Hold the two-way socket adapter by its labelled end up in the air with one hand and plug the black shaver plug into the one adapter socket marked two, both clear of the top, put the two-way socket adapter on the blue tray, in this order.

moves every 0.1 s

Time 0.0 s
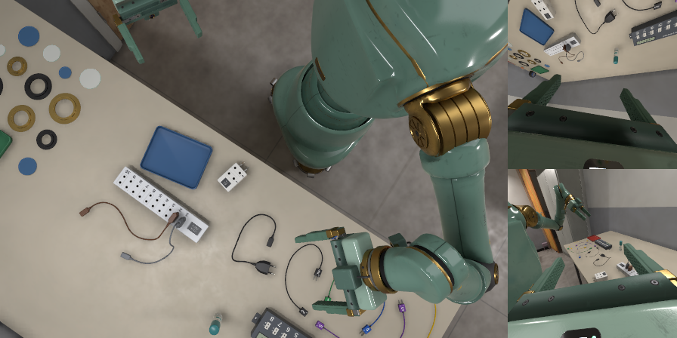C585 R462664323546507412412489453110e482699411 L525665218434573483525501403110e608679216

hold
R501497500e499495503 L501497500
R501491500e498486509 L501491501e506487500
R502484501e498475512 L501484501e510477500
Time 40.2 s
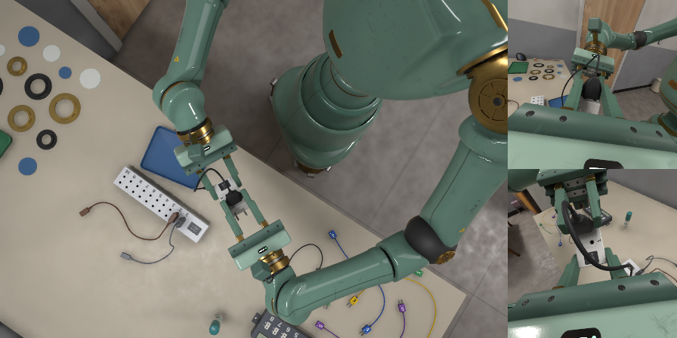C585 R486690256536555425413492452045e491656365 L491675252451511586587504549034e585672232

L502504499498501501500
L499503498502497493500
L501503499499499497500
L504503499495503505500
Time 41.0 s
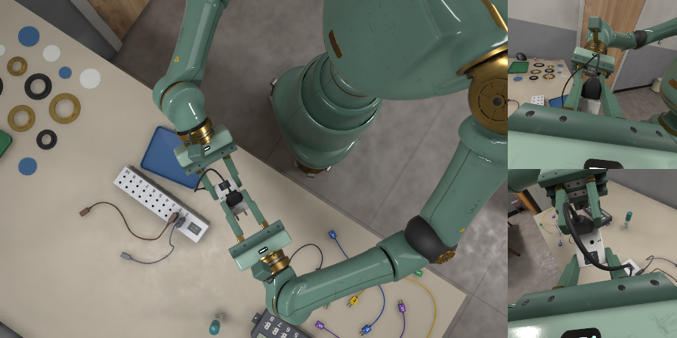C585 R486690256536555425413492452045e491656365 L491676252451511586587503549034e585672232

L503504499496503504500
L500503499499499497500
hold
L501502499500499497500
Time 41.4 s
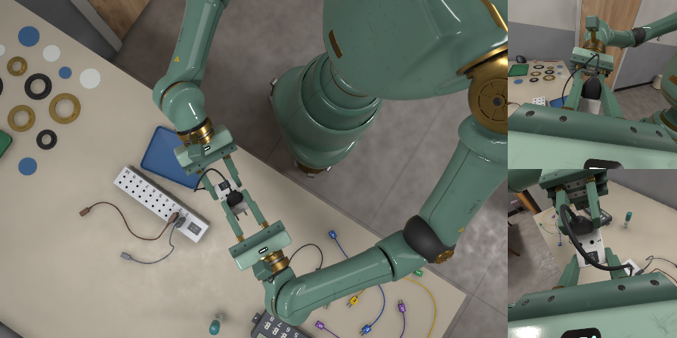C585 R486690256536555425413492452045e491656365 L491676252451512587587506548034e585672232

hold
hold
hold
L500498501
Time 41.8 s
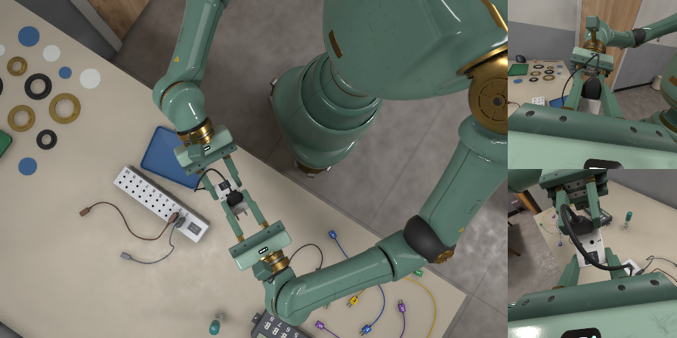C585 R486690256537555425413493452045e491656365 L491676252451511587587505548034e585672232

L500494503
L500494503
hold
hold
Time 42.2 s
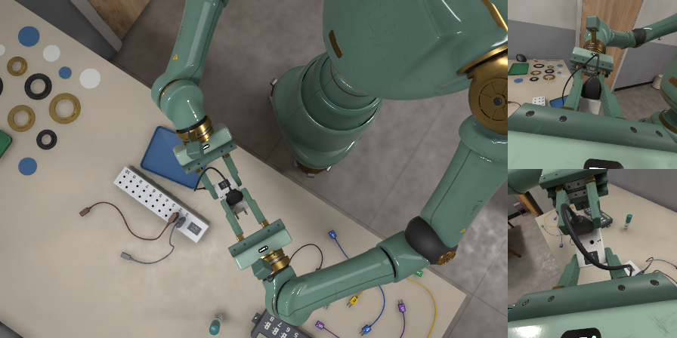C585 R486688256538553424413492452045e490656366 L491674253451513586587505549034e585671232

hold
hold
hold
hold
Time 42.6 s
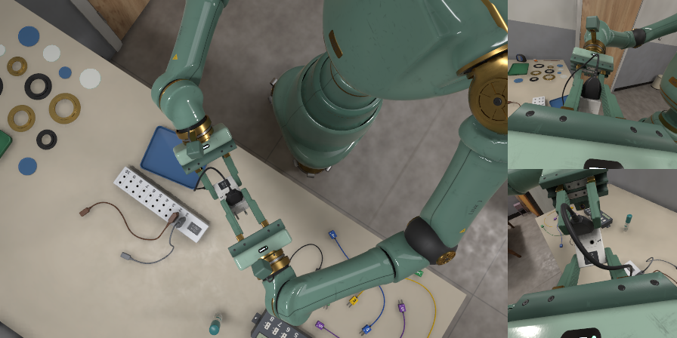C585 R486688256538553424413492452045e490656366 L491674253451513586587505549034e585671232

L500499501500500500522
L501499498
L507499489
L513496479
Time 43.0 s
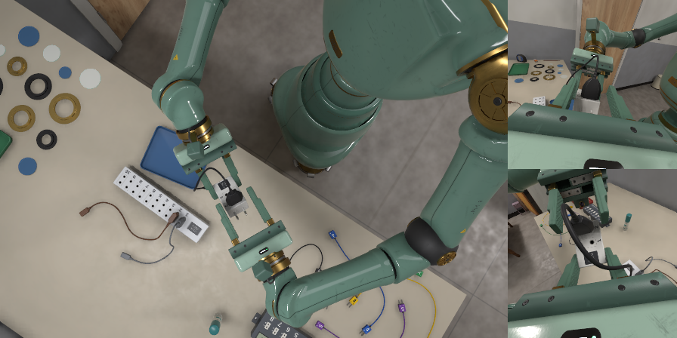C585 R486689256537554424413492452045e490656366 L492674251451513586587505549056e586671231

L517493470
R499499502500501500500 L518490467
R489498509502506499500e496503510 L518488467e504489490
R478496517505511499500e491502519 L516488471e501493494
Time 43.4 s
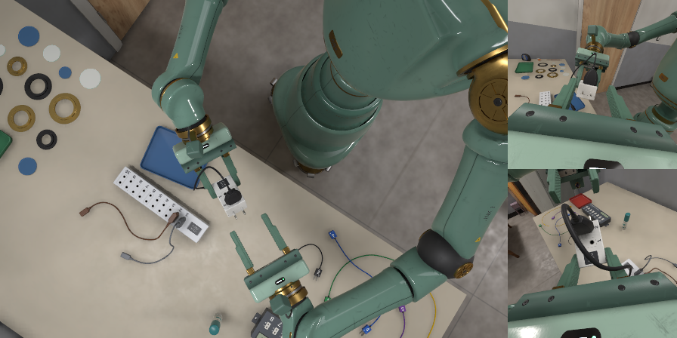C585 R486689257536554424412492453045e490657368 L498671239451513586587505549056e589666226

R467495525507516498500 L512489476e496498499
R461495529508520498500 L510491482e492503503
R458495531509522498500 L506495490e493504504
R458496531510523498500
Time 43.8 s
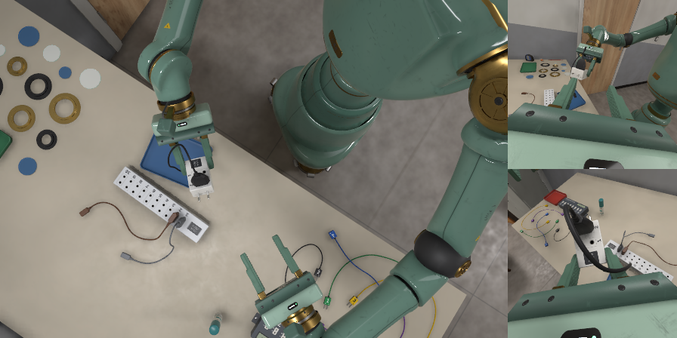C585 R471687267518562423403498476045e484655379 L503667230451513586587505549056e587666227

R461499529510524498500
R463503528510524498500
R467508525510524498500
R470512524511524497500
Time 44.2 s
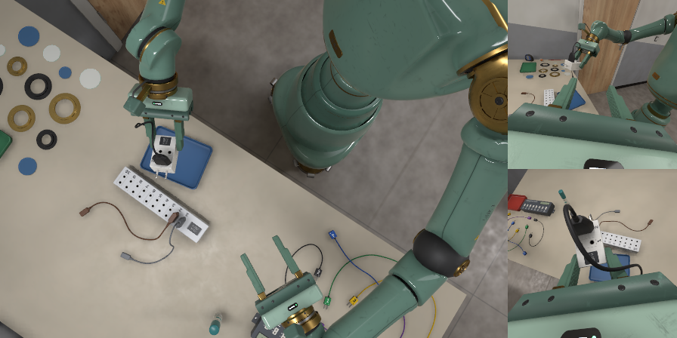C585 R453688281491574433401502515045e480651387 L503666229451513586587505549056e587666227

R475518520511524498500
R480523517510524498500
R486532513509522498500
R492540510508518498500e504504487
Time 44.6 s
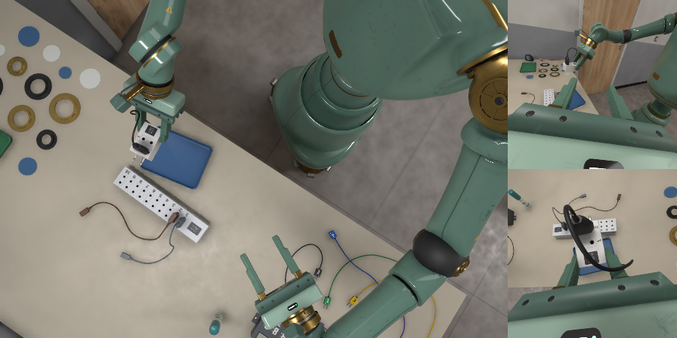C585 R444698289474583450412501548045e480651385 L503666229451513586587505549056e587666227

R500549504505511499500e505505487
R505552499e510512487
R511554495e517521485
R514552492e519521482
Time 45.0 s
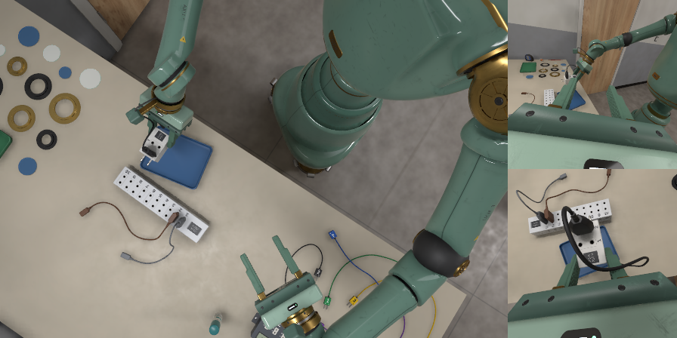C585 R445719289470585457417499556045e485656379 L503666229451513586587505549056e587666227

R515549491e518517480
R515543491
R513534492
R511525494
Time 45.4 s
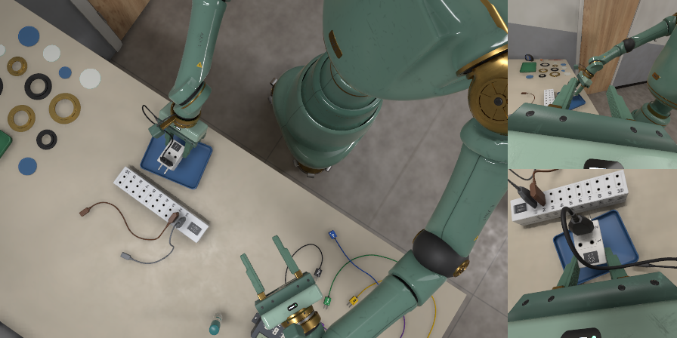C585 R450737285470585457417499556045e492662371 L503667229451513586587505549056e587666227

R507513496
R503505499
hold
hold
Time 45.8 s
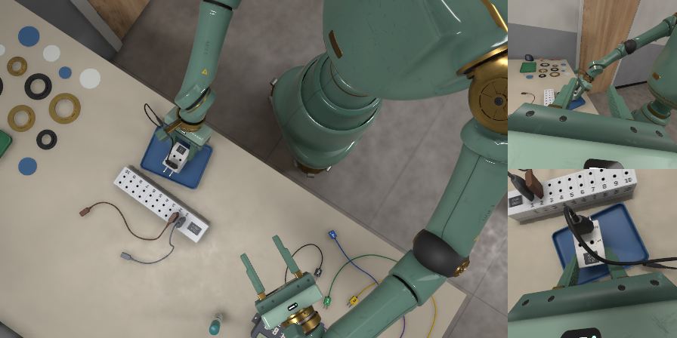C585 R452741285470585457417499556045e495664368 L503667229451513586587505549056e587666227

hold
hold
hold
R500499500
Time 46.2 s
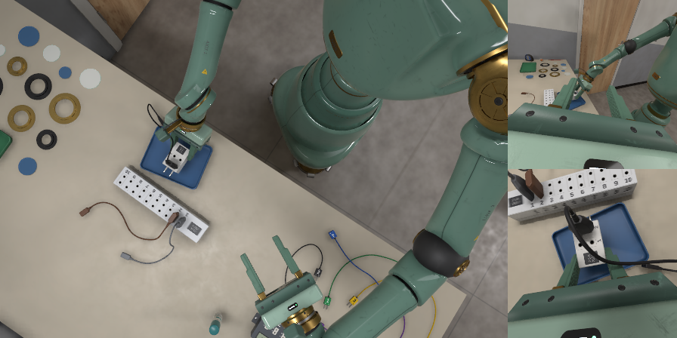C585 R452741285470585457417499556045e495664368 L503667229451513586587505549056e587666227

R500499499 L501499501
hold
R500499500
hold
hold
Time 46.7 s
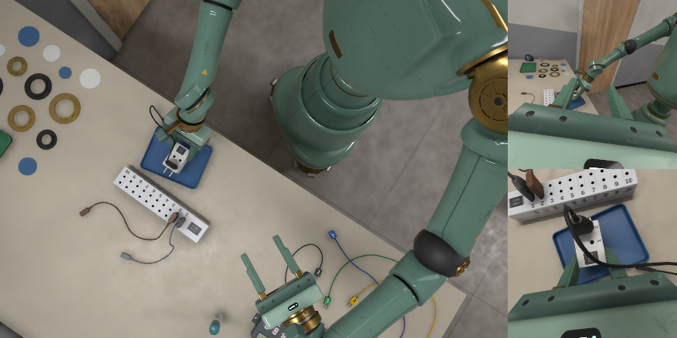C585 R452741284470585457417499556045e495664368 L503666229451513586587505549056e587666227

R500501500
R500503500
R500505500
R500505500
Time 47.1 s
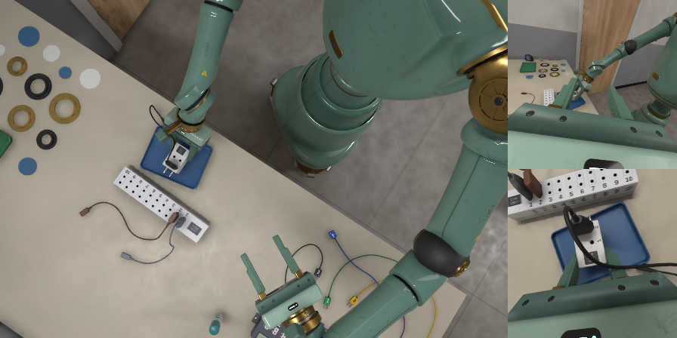C585 R451742284470585457417499556045e496664367 L503666229451513586587505549056e587666227

R500505501
R501505500
R500506500
R500505500
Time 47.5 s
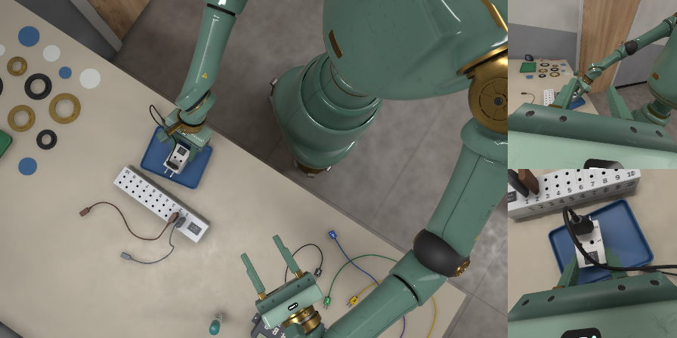C585 R451745284470585457417499556045e498664365 L503666230451513586587505549056e587666227

R500505500
R500499501
hold
hold
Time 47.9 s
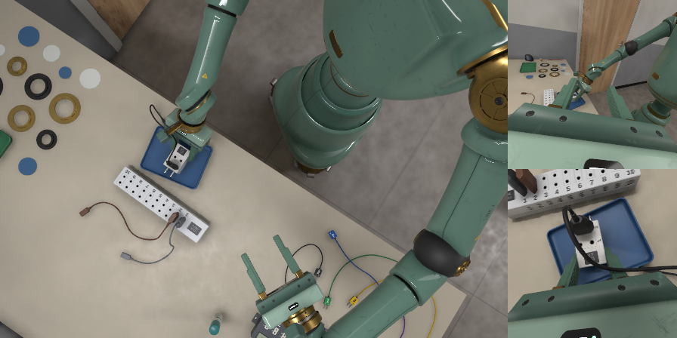C585 R451745284470585457417499556045e498664365 L503666229451513586587505549056e587666227

hold
R501499500
hold
R501500500500500500522
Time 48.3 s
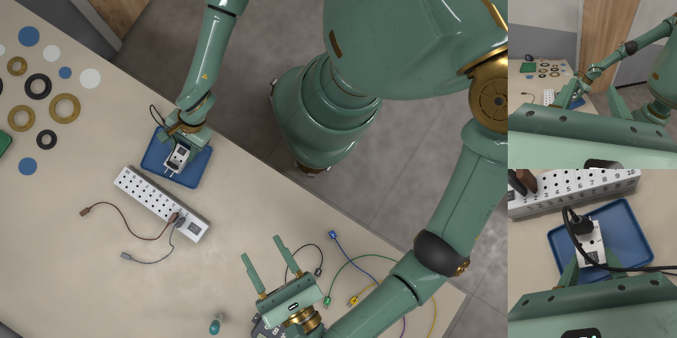C585 R451745284470585457417499556045e498664365 L503666229451513586587505549056e587666227

hold
hold
hold
R500498501
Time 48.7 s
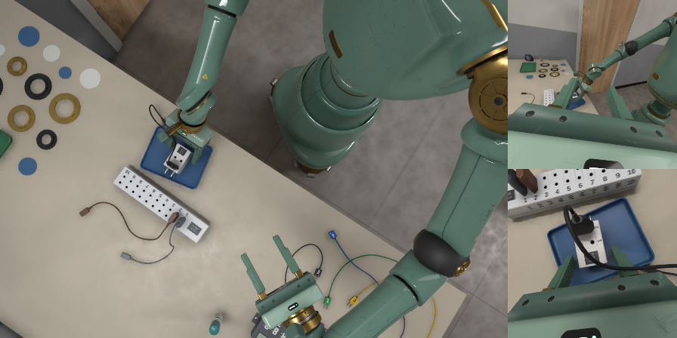C585 R451745284470585457417499556067e498665365 L503666230451513586587505549056e587666227

R503490505
R507478510
R510467516
R512460518
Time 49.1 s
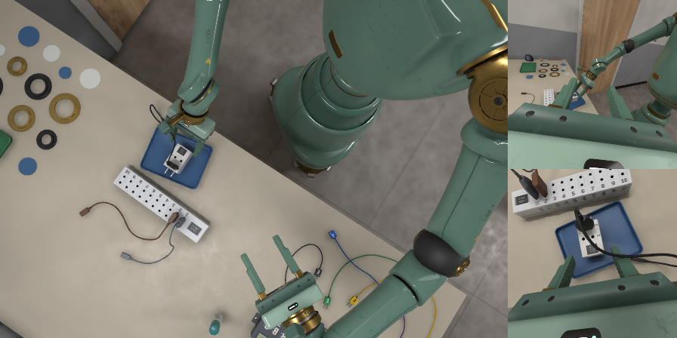C585 R454735289469585457417499556067e491664376 L503666230451513586587505549056e587666227

R512456517
R511454515
R509460512
R506467510
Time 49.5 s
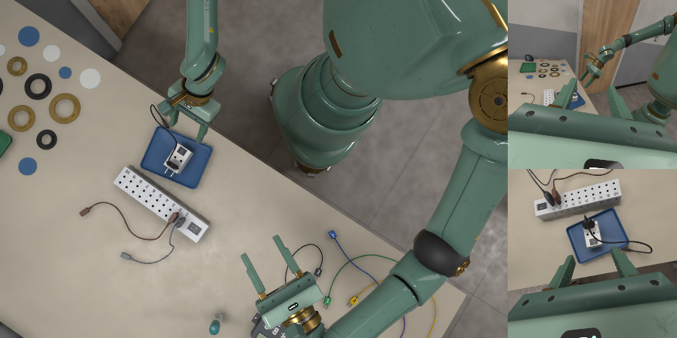C585 R458717294469585457417499556067e483657388 L503666230451513586587505549056e587666227

R503480506
hold
hold
hold
